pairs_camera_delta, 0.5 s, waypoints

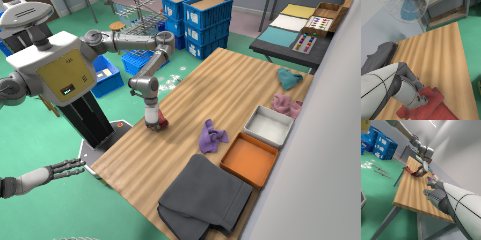R -469 241 725, 24 51 82, 79 -59 14, 39, tips 30 105 101, 29 155 104, 5 166 110, -18 153 110. L -140 27 964, 7 41 91, -3 -91 41, 7, tips 15 -32 136, 24 -54 136, 6 -56 136, -11 -53 132. Base. Camera 1601, -7 -63 -78

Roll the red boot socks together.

R: position x=+0 y=+0 z=+0 grip=+1 thumb thumb_x=+0 thumb_y=-1 thumb_z=+1 index index_x=+0 index_y=+0 index_z=+0 middle middle_x=+0 middle_y=+0 middle_z=+0 ring ring_x=+0 ring_y=+3 ring_z=-4 | L: position x=+0 y=+0 z=-10 rotation rx=-10.2 ry=+0.0 rz=-0.3 grip=-7 thumb thumb_x=+3 thumb_y=-26 thumb_z=-8 index index_x=-2 index_y=+10 index_z=-4 middle middle_x=+0 middle_y=+7 middle_z=-4 ring ring_x=+0 ring_y=+2 ring_z=+0 | base forward=+0 left=+0 turn_left=+0.0
